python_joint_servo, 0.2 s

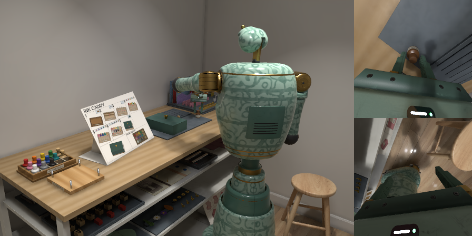R joints 1 -1 -4 100 38 -117 43, 351 -216 691, 0 0 -100, 0 -100 0, 110. L joints 80 28 -82 68 108 -101 57, 580 198 895, 0 0 -100, 25 97 0, 36. Torso joints 338. Base. Camera -1532 575 1573, 94 -10 -32, -10 -99 2
right.servo_j([0.025, -0.010, -0.074, 1.747, 0.664, -2.036, 0.753])
right.gripper.move(0.110)
left.servo_j([1.399, 0.480, -1.436, 1.187, 1.877, -1.770, 0.997])
left.gripper.move(0.036)
torso.move(0.338)
base.move(0.000, 0.000, 0.000)

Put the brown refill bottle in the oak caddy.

left.servo_j([1.400, 0.479, -1.436, 1.184, 1.879, -1.772, 0.996])
left.gripper.move(0.000)
